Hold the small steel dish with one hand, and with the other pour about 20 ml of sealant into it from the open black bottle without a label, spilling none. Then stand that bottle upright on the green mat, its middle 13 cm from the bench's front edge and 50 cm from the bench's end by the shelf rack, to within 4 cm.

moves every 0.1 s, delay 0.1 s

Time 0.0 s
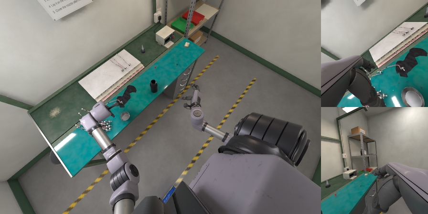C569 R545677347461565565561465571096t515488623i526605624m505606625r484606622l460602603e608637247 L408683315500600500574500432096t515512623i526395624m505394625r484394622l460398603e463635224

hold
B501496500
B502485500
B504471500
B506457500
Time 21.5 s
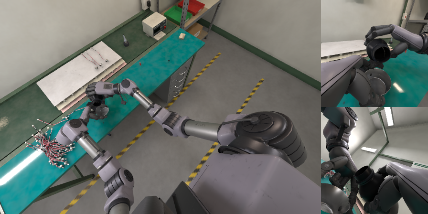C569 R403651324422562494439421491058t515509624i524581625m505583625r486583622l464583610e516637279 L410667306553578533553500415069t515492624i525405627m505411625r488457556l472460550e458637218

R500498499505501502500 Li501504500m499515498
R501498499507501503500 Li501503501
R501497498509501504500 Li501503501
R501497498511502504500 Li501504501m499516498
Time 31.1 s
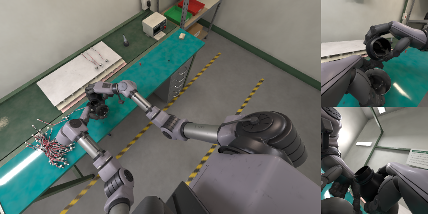C569 R404650322429568482430430512058t515509624i524581625m505583625r486583622l464583610e514637276 L410667306553578533553500415069t515491624i525405626m505410625r488457556l472460550e458637218

R501495501484501494500 Li503504501m498516498
R505496505484502494500 Li503505500m498516498
R510497510485503495500 Li503505500m498516498
R518498517486505497500 Li503504500m498516498
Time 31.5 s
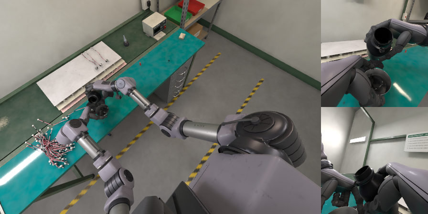C569 R405648322435567466424442530058t515509624i524581625m505583625r486583622l464583610e513636278 L410667306553578533553500415069t515491624i525405626m505410625r488457556l472460550e458637218

R526500524488507499500 L500500499i503503501m498516498
R532502530489509500500 L499500497i503503501m498516498
R537503536489511501500 L496501494i503504501m498516498
R538502537490512501500 L493502490i503504501m498516498
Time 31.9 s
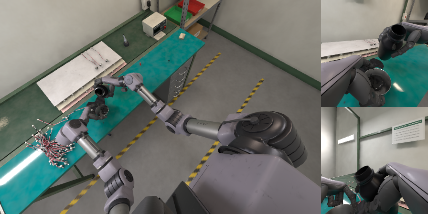C569 R415648332432562460427451548058t515509624i524581625m505583625r486583622l464583610e521639283 L410667306553578533553500415069t515491624i525405626m505410625r488457556l472460550e458637217

R539503538490512501500 L491502486i503504501m498516498
R539503538490512501500 L490502484i503504501m498516498
R538503537491512501500 L489502483i503504501m498516498
R538503537491512501500 L488502482i504504501m498516498
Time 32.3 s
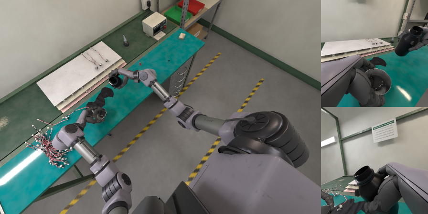C569 R432649349425555463438460567058t515509624i524581625m505583625r486583622l464583610e537643290 L406668300553578533553500415069t515491624i525405626m505410625r488457556l472460550e456638213

R537503536490511501500 L488503482i504505500m498516498
R538503537490512501500 L488503481i504505500m498516498
R539503538490512501500 L488503481i504504500m498516498
R539503537490512501500 L488503481i504503501m498516498
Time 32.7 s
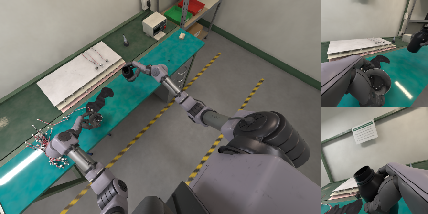C569 R449650365418548470452470583058t515509624i524581625m505583625r486583622l464583610e551642296 L401669292553578533553500415068t515491624i525406626m505410625r488457556l472460550e452640206

R538503537490512501500 L487502482i504503501m498516498
R538503538490512501500 L487502482i504504501m498516498
R537502537490512501500 L489502482t501480498i504504501m498516498
R537504536491512500500 L488503482i504504501m498516498
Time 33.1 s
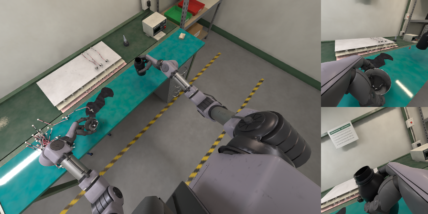C569 R465651382412543478468483593058t514509624i524581625m505583625r486583622l464583610e563639303 L395670284553578533553500415069t515491624i525405626m505410625r488457556l472460550e448641200

R535506533492511500500 L489503482i504504501m498516498
R531509530493509501500 L489504483i504504501m498516498
R526512526495506501500 L491505487i504505501m498516498
R520516520497504500500 L493507491i504505501m498516498
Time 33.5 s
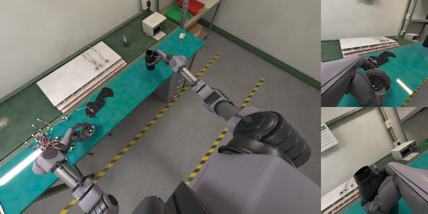C569 R481654397409539487484496599058t514509624i524581625m505583625r486583622l464583610e571634309 L391672276553578533553500415069t515491624i525404626m505410625r488457556l472460550e444641193

R515518516498503499500 L495508494i504505500m498516498
R510518510 L498509497i504505500m498516498
R506516507 L499509499i504504501m498516498
R504513505 L500508500i504503501m498516498
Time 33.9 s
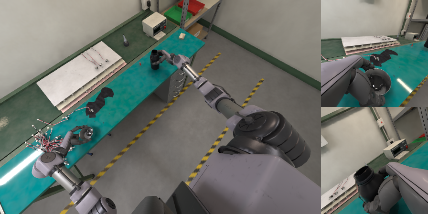C569 R488661404408539489488499599058t514509624i524581625m505583625r486583622l464583610e571631312 L389675273553578533553500415069t515491624i525406626m505410625r488457556l472460550e442641191

R502509502 L500505501i504504501m498516498
R500506500 L500503501i504504501m498516498
R500503500 L500502500i504504501m498516498
R500501501 Li504504501m498516498
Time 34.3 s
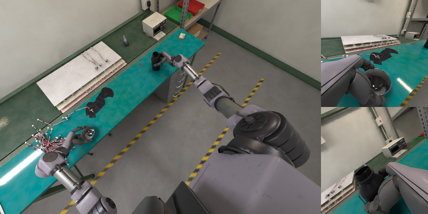C569 R489666405409539489488499599058t514509624i524581625m505583625r486583622l464583610e569631313 L389678273554578533553500415069t515491624i525405626m505410625r488457556l472460550e443641191

Li504505501m498516498
Li504505501m498516498
Li504505500m498516498
Li504505500m498516498
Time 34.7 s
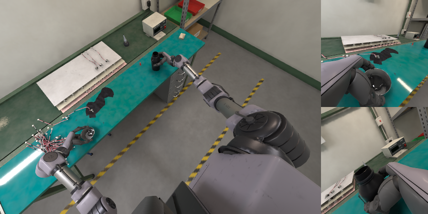C569 R489666406409539489488499599058t515509624i524581625m505583625r486583622l464583610e569631313 L389678273553578533553500415069t515491624i525404626m505410625r488457556l472460550e443641191

Li504504501m498516498
Li504503501m498516498
R500501500t501519498i499491499m500494499r500498500 Lt501484499i502503501m499513499
Rt500507500i500496500m500498500r500499500 L500500500t500494500i501502500m499505500
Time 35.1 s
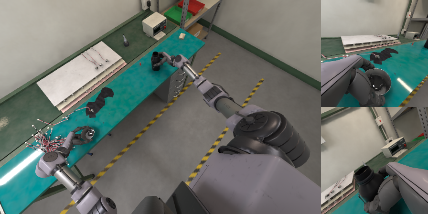C569 R489666406409539489488499599058t515509624i524581625m505583625r486583622l464583610e569631313 L389678273553578533553500415069t515491624i525405626m505410625r488457556l472460550e443641191

Rt500499500i500501500m500501500r500501500 Lt500501500i500501500m500499500
Rl500501500 Li500500499
Ri500501500m500501500r500501500l500502500 Li500499500m500499500
Rt500501500i500501500m500501500r500501500l500501500 Lt501500500i500498500
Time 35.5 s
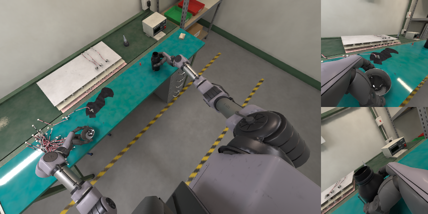C569 R489666406409539489488499599062t515506624i524582625m505584625r486584622l464584610e569631313 L389678273553578533553500415072t515494624i525405626m505409626r488457556l472460550e443641191

Rt500499500i500503500m500503500r500503500l500502500 Lt500502500i500497501m500498500
Rt500495500i501508500m500506500r499506500l499505499 Lt500508500i500495500m500494500r500501502l500501502
Rt499490500i501510500m500509500r499509500l498508497 Lt500516500i501494499m500491500r500501505l500501504
Rt500489500i501511500m500510500r499510500l498510496 Lt500515499i501495498m500490500r500501505l500501504
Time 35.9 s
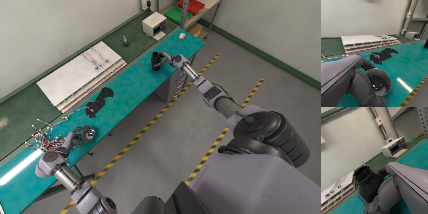C569 R489666405409539489488499599067t515505624i524586625m505588625r486587622l463587610e569631313 L389678273553578533553500415079t515496624i525400626m505406626r488458556l472460551e443641191

Rt500492500i501509500m500509500r499509500l498508497 Lr500501506l500501505
Rt500497500m500505500 Lt500502499r500501505l500501504
Rl499503499 Li500496499r500501504l500501504
R503498500 L498498499i501495498
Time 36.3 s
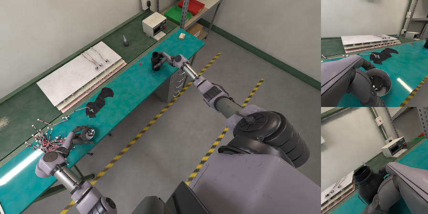C569 R489666406409539489488499599090t515494624i525599625m505599626r485599622l461597606e569631313 L389678273553578533553500415096t515511623i526398626m505396626r489459564l473461557e443641191

R507497501 L496495497
R513495502 L493489495i500497499
R518493502 L490484494i500497499
R524490502 L487480492
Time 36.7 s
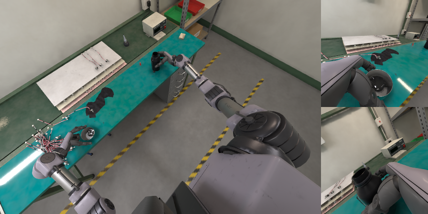C569 R492665406409539489488499599090t515494624i525599625m505599625r485599622l462596606e572630313 L387676271553578533553500415096t515510623i526397625m505396626r489460566l473462559e441640190

R529486503 L484477490
R531484504 L483476490
R532483504 L483475490
R530484504 L484477490i500501500
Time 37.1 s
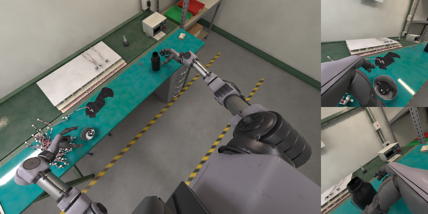C569 R504659407409539490488499599090t515494624i525599625m505599625r485599622l462596606e583626314 L380666267553578533553500415096t515510623i526394624m505396626r489460566l473462559e435637187

R524486503 L488482492i500502501
R517489502 L491487494i500501500
R511493501 L494492497
R506497501
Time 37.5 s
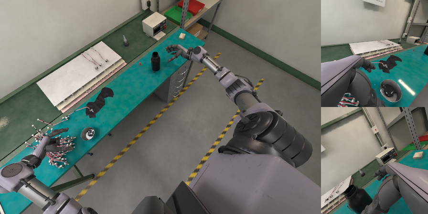C569 R514653409409539490488499599090t515494624i525599625m505599625r485599622l462596606e594618316 L375658264553578533553500415096t515510623i526397625m505396626r489460566l473462559e430633185

hold
R500500500 L500500500
hold
hold
